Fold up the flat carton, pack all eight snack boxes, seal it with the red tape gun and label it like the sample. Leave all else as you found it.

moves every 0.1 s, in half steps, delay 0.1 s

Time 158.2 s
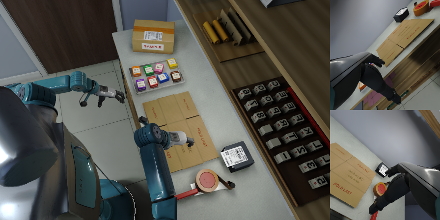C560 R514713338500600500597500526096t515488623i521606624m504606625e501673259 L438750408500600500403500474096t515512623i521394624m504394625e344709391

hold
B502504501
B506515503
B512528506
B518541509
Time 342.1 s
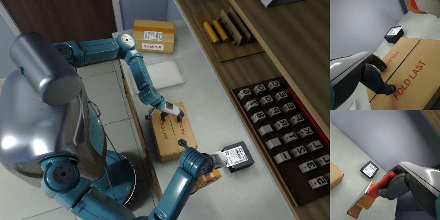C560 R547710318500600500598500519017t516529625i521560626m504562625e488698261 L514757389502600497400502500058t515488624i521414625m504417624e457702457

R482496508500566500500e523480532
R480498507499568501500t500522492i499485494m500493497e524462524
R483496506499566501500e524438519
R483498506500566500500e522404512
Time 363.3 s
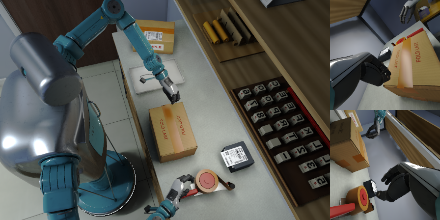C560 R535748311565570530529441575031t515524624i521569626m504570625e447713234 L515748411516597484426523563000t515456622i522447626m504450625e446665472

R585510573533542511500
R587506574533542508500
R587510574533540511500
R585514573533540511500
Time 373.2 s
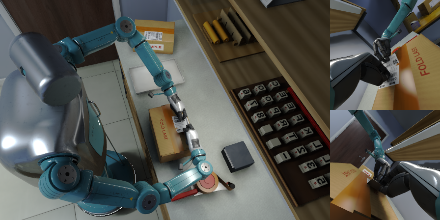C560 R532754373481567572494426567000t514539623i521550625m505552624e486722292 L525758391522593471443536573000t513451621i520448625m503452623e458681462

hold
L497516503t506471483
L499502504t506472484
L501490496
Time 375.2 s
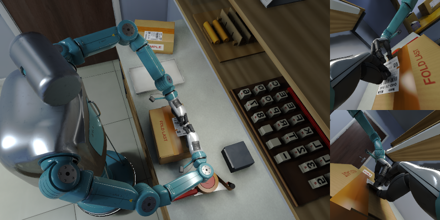C560 R532753368480566572494426567024t516526624i521564626m504564625e486722289 L526758385522593471443537573000t515448620i522448625m505451623e460683459

R514496467 Lt502487492i498515494m499507499
Lt501494496i499510497m499504500
Rt499503500 Lt500502499i500505499m499501502
Rt499506500 Lt499508501i499499501m500498503
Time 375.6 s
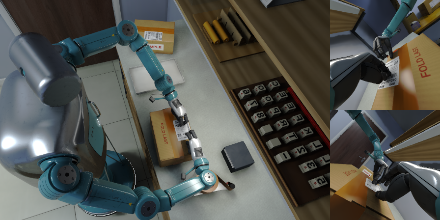C560 R534753363481567572494426567028t517522624i521564626m504564625e486721287 L526758384522593471443537573000t514448620i524449626m503452623e460683459

Rt499506500
Rt499504500 Lt499506501
R504504504 Li500501500
Lt498505501
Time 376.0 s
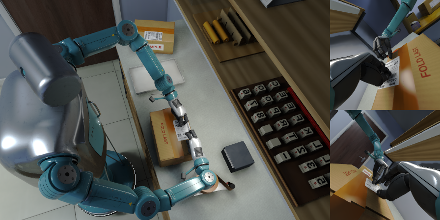C560 R534753363481567572494426567021t516528624i521564626m504564625e486721287 L526758384522593471443537573000t515452620i523447627m504452623e460683459

hold
Lm499498503
Li500499500
R503500500t500498500i500502500m500502500 L501522511
R507484477t500493500i500508500m500508500 L501512511
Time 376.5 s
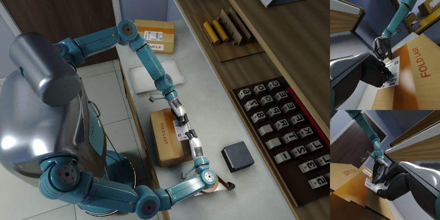C560 R534753363481567572494426567021t515529624i521564626m504564625e486721288 L526757384522593471443537573000t514453620i523448626m503452624e460683459

R513462447499500499500t500487500i500513500m500513500e502482448 L501500511
R512454424491502498500t500487500i500514500m500514500e496476421 L502490504501500501500m499498502
R505456418486506495500e487474410 L501482493501504501500t499502500
R499462415480508492500t500495500e480470406 L503482473500506500500
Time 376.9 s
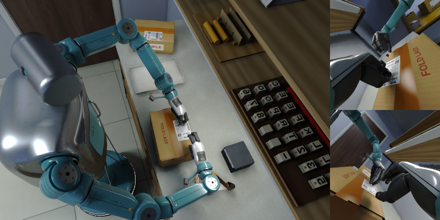C560 R536746352483570569494429570046t515517624i521578626m504578626e485717273 L526756385521594472442535574000t513456620i523450626m502450626e461679459

R495468414476510491500e475464409 L508494456m500500499
R495474422476510491500e474464419 L508518461
R495476431478508491500e476464435 L505532480
R496482442481506494500 L501530496t501500501
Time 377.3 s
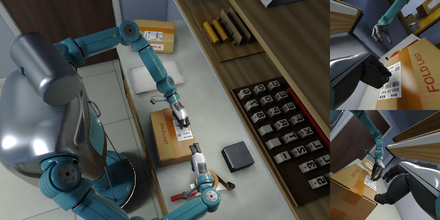C560 R536740334492582557495442581052t515513624i521580626m504581626e480709256 L528757378520594471444535575000t512456620i523450625m502449626e464682454

R498484455486506495500
R500492473491504498500 L499506501t502490497i500504498m501503499
R502498489 L499494501t504477490i498513493m502508496
L500484497500500503500t506468483i497519488m502512494
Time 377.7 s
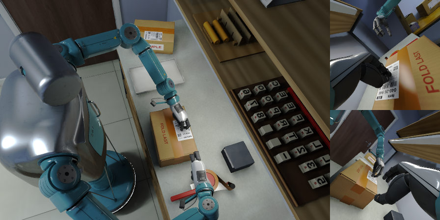C560 R535737326497587550496450587052t515513624i521580626m504581626e478706251 L528757378521593471444536575000t512454620i523452625m502450625e464682454

L501478490t506470484i496515490
L506484467t505473485i496510492
L513494444i498513491
L512514448t507474485m495517491
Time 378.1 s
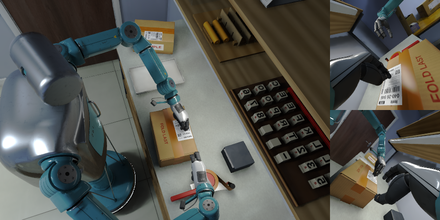C560 R535737326497587550496450587052t515513624i521580626m504581626e478706251 L529754373520594471444535575000t512449620i520456622m510445627e466680449

L506534473i499514492
L501532493t506479488i500510495m496516492
Lt504486492i501505498m498513493
L502504504t504492496i502501500m498510495
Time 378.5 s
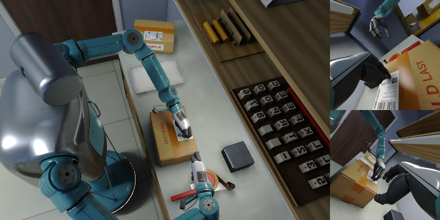C560 R535737326497587550496450587052t515513624i521580626m504581626e478706251 L529757367521593470444536575000t510448620i519457622m505444627e468684447

L503488506t504498499i503498502m500508497
L494462516501496501500t502504500i501492503m500503498
L481434526501494501500t501519503i502483505m500490501
L467436545503488503500t500530503i501472504m500482500
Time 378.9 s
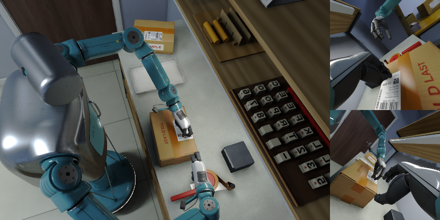C560 R536737326497587550496450586052t515513624i521580626m504581626e478706251 L529752370520594472443535574000t512450620i523454624m503445627e466678451

L453454560503482506500t500531503i501474503m499480500
L444466571505480507500t500520501i500482500m501486499
L442470572505478507500t501509500i498492499
L444468571505478507500i498497499m501498499
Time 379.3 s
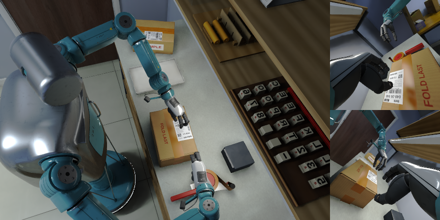C560 R536737326497587550496450586052t515513624i521580626m504581626e478706251 L519742383521595477432531567040t512481623i525426627m503425627e454674466

L444470568505480507500
L446472565505482507500t501500501
L452476559505482507500i499500500
L461478549503486506500
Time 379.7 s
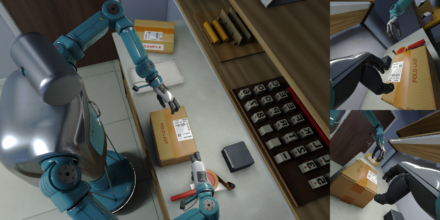C560 R535737326497587550496450586052t515513624i521580626m504581626e478706251 L507736397520597483422526557043t514482623i522425626m504424626e441670477

L471482538503488503500t501499500i499500499m500501499
L483490522t501499500
L493498507501498501500
hold
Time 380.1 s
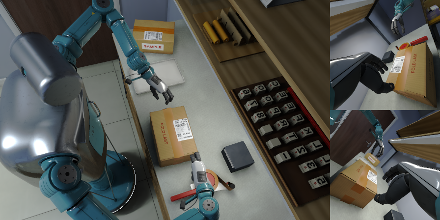C560 R535737326497587550496450586052t515513624i521580626m504581626e478706251 L502733404519597486418524552042t514482624i521425625m504425625e434669481

hold
hold
hold
R499500499
R497500497
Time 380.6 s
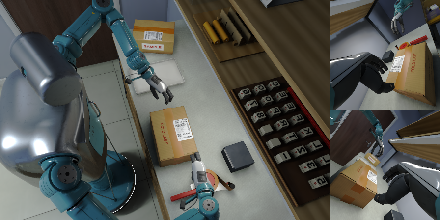C560 R535737326497587550496450586052t515513624i521580626m504581626e478706251 L502733404519597486418523552041t515481624i521425625m504425625e435669481

hold
hold
hold
hold
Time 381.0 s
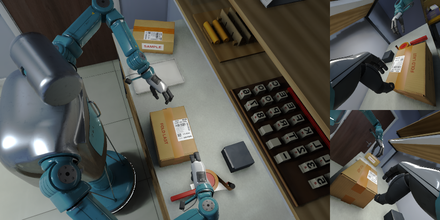C560 R535737325497587550496450586052t515513624i521580626m504581626e478706250 L502733404519597486418523552041t515481624i521425625m504425625e435669481

hold
hold
hold
hold
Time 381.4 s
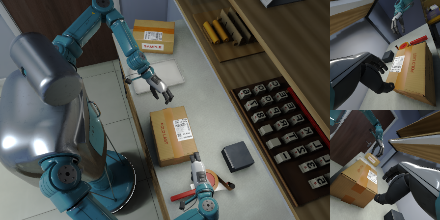C560 R535737325497587550496450586052t515513624i521580626m504581626e478706250 L502733404519597486418523552041t515481624i521425625m504425625e435669481

hold
hold
hold
hold
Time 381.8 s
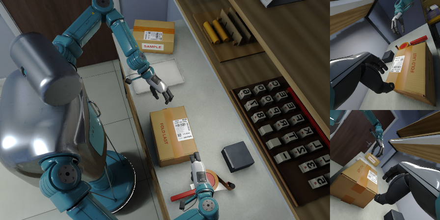C560 R535737325497587550496450586052t515513624i521580626m504581626e478706250 L502733404519597486418523552041t515481624i521425625m504425625e435669481

done
